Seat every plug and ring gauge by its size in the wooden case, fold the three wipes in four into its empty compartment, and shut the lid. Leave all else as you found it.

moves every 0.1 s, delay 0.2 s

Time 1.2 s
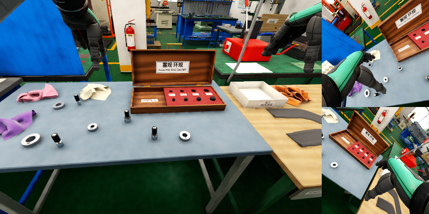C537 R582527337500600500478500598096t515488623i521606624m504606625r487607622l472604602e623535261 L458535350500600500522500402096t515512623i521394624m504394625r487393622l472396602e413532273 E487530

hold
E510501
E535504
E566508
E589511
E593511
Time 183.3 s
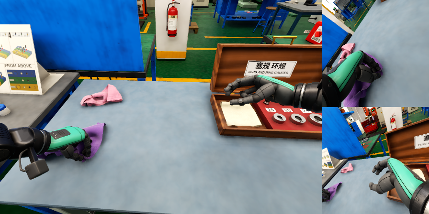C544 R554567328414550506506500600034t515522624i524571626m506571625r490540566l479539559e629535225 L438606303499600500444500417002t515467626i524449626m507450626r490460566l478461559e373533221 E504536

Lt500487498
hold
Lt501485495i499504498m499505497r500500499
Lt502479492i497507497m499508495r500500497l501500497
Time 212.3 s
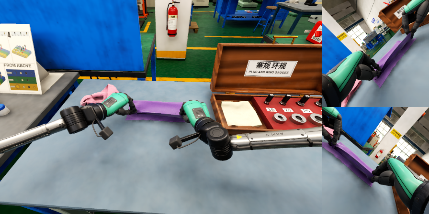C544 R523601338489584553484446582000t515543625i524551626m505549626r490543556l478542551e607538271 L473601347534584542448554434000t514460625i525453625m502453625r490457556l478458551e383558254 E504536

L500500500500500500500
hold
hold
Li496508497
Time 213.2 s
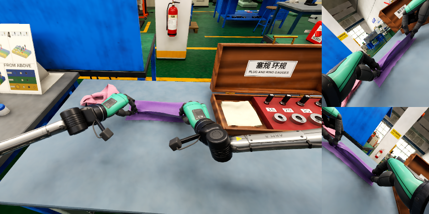C544 R523602338490584553484446582000t517542625i524557626m506554625r490542559l478541553e607538271 L473602347534584543449555434000t516460624i524446626m506447625r490458559l478460554e383559253 E504536

Rt500494500i499503499m500504500l500500502 Lt500505500i500496499m500494500r500500502l501501503
Rr500500502 Lr500500502
Lm500501500r500500501
Rl501500501
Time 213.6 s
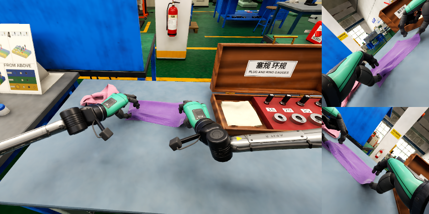C544 R523602338490584553484446582029t515525624i524568625m506569625r490540565l478540558e607538271 L473602347534584543449555434029t515475624i524432625m507431625r490460565l479461559e383559253 E504536

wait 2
R500499497 L500499498
R500499494 L498499496
R500498490e502498498 L496498492
R500497486e504497497 L495498489
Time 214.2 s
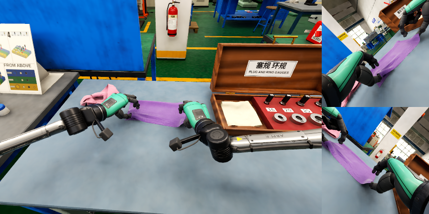C544 R523601337490584553484446582029t515525624i524568625m506569625r490540566l479540559e607538271 L473601346534584543448555434028t515475624i524432625m507432625r490460566l479461560e383559253 E504536

R501496485e505497496 L494497487
R501495485499498500500 L494496487
R501489490497495499500 L494489489498499502500
R501483494495491498500 L495484491496498503500
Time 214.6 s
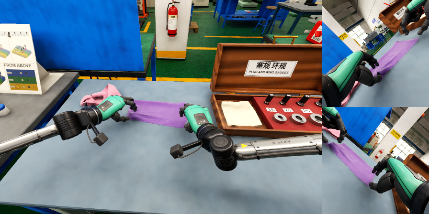C544 R523600332489584553484446582029t515525624i524568625m506569625r490540566l479540559e608537269 L470600342534584543449555434028t515475624i524432625m507432625r490460566l479461560e381557249 E504536

R501476498494488497500 L497476493494498504500
R501473500493486497500e513469483 L498472494493497505500
R501472501492485497500 L498471495493497505500
R500474501492486498500 L498473495493497504500
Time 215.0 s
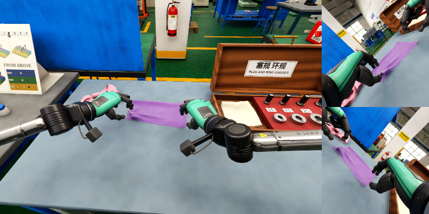C544 R523592329485588545470453583029t515525624i524568625m506569625r490540566l479540559e613531264 L468592338528588539448548429028t515475624i524432625m507432625r490460566l479461560e378550248 E504536

R500479501494490498500 L499479497495498503500
R500487501497494499500 L499487498497499502500
R499494500499497500500e502498497 L500494499
R500498500499499500500 L500498500
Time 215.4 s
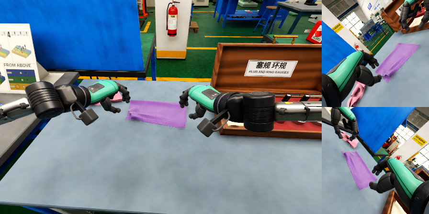C544 R523582329481592533454462580029t515525624i524568625m506569625r490540566l479540559e616519258 L467582336522592532448539424028t515475624i524432625m507432625r490460566l479461560e377545249 E504536

hold
hold
R500501500500498499500 L500500500499500501500t500503500i500496500m500496500
R499502501499496498500 L501501501499499501500t500508500i500491500m500491500
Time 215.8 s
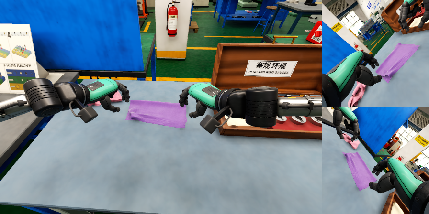C544 R523581329480593532452462579029t515525624i524568625m506569625r490540566l479540559e616518257 L467582336521593531448538423028t515475624i524432625m507432625r490460566l479461560e377544249 E504536

R498503502497493497500e498494502 L502503502498498501500
R497504502496489496500 L503504503497497501500
R497506503496487496500e492488506 L504506505496496502500
R496505503496486495500e486480509 L505507506495495503500
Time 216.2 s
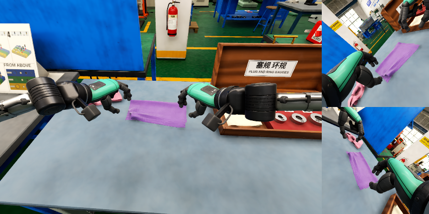C544 R523582329481594528445466576029t515525624i524568625m506569625r490540566l479540559e615516258 L467582336519594529449535421044t515482624i524424625m507424625r490460566l479461560e378545250 E504536

R496506502495485495500e479470511 L505508506494495503500
R496506502495486495500e467459513 L505509505494495502500
R498503505497490496500e473470510 L504506505495495502500
R499501504498493497500e491496506 L503505504496497502500
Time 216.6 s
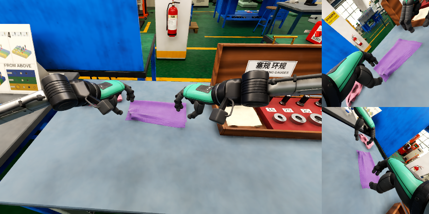C544 R521586330483597517427476564029t515525624i524568625m506569625r490540566l479540559e609508262 L469586339514596523454527415045t515483624i524423625m507423625r490460566l479461560e381550256 E504536

R497502500498493498500e505516505 L503504503497497502500
R498503500497492498500 L504504503497497502500
R498504501497490497500 L504506504496496502500
R497505502496487496500 L504508506495495502500
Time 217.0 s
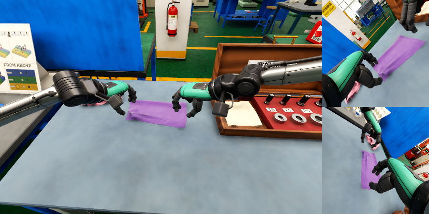C544 R520587331485598513419481556029t515525624i524568625m506569625r490540566l479540559e604503265 L471589340510598518458520412045t515483624i524423625m507423625r490460566l479461560e385553261 E504536

R495508503496485495500 L505509507494495503500
R495511503497485495500 L506509507493495503500
R496515502498485495500 L506508507494494503500
R496517502499485495500 L505508506495494503500e513502515
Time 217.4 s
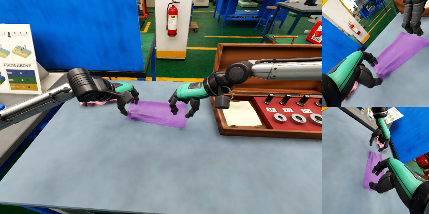C544 R519590332491599505409490540029t515525624i524568625m506569625r490540566l479540559e606516269 L473592343505599510464511408045t515483624i524423625m507423625r490460566l479461560e390556266 E504536

R496518502499486496500 L505507505495496503500
R496517502499487496500e487512512 L504505504496497502500
R497513501499489497500e488508510 L502504502497497501500
R498508501500493498500 L501503501
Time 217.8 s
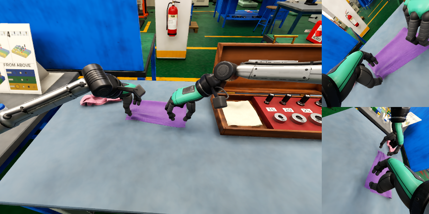C544 R518597333497600501402497519029t515525624i524568625m506569625r490540566l479540559e601523275 L475595345501600502470502405045t515483624i524423625m507423625r490460566l479461560e395557273 E504536

R499504500500497499500
hold
hold
R500501500 L500501500
